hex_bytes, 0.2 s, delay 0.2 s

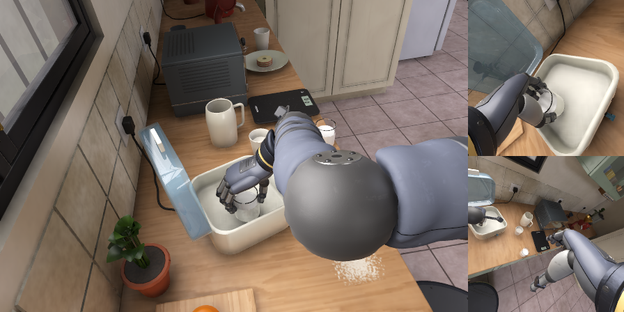R 308 158 622, 0 100 0, -79 0 62, 96, tips 15 -12 123, 21 106 124, 4 106 125, -13 107 122, -28 104 102. L -35 560 487, 0 100 0, 100 0 -7, 49, tips 15 -16 124, 22 -79 125, 5 -81 126, -12 -73 122, -28 -74 109. Camera 1548, -7 66 75, 99 11 0

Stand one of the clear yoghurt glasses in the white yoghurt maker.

8008008008008008000008008008008008008008008008008008008008008008008068007C88008008007907E891783481174E81480678A80F8007E48007FF7E4800
